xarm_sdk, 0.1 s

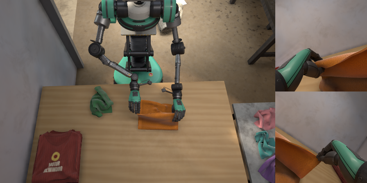R 719 -19 937, 72 1 -70, 70 1 72, 0, tips 14 45 125, 23 48 125, 5 51 128, -13 47 121, -28 49 109. L 763 221 890, 71 -22 -67, -71 -23 -67, 1, tips 16 -41 123, 21 -57 125, 4 -57 124, -13 -53 122, -28 -55 109. Base. Camera 1116 -27 2176, -40 1 -92, 2 100 0
right.set_servo_cartesian([719.0, -18.7, 936.9, 134.3, 0.0, 90.7])
right.set_gripper_position(0)
right.move_thumb(13.8, 45.5, 124.8)
right.move_index(23.3, 48.1, 125.0)
right.move_middle(4.5, 51.0, 128.2)
right.move_ring(-12.8, 47.3, 121.2)
right.move_little(-27.8, 48.8, 109.3)
left.set_servo_cartesian([763.5, 221.1, 890.0, -134.9, -18.3, -89.7])
left.set_gripper_position(9)
left.move_thumb(16.4, -40.7, 122.5)
left.move_index(21.4, -56.9, 125.0)
left.move_middle(4.3, -56.6, 124.0)
left.move_ring(-12.5, -53.3, 122.0)
left.move_little(-27.6, -54.7, 109.4)
base.move(0.0, 0.0, 0.0)

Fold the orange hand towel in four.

right.set_servo_cartesian([719.2, -18.7, 936.7, 134.4, 0.0, 90.8])
right.move_thumb(17.2, 69.1, 115.1)
right.move_index(19.2, 35.3, 119.3)
right.move_middle(4.9, 39.9, 122.2)
right.move_ring(-12.8, 47.1, 121.1)
left.set_servo_cartesian([763.6, 221.0, 889.8, -135.0, -18.3, -89.7])
left.set_gripper_position(4)
left.move_thumb(16.4, -46.5, 120.5)
left.move_index(20.2, -52.4, 123.8)
left.move_middle(4.3, -57.2, 123.6)
left.move_ring(-12.6, -54.1, 122.0)
left.move_little(-27.5, -54.7, 109.4)
base.move(-0.2, -0.2, 0.0)
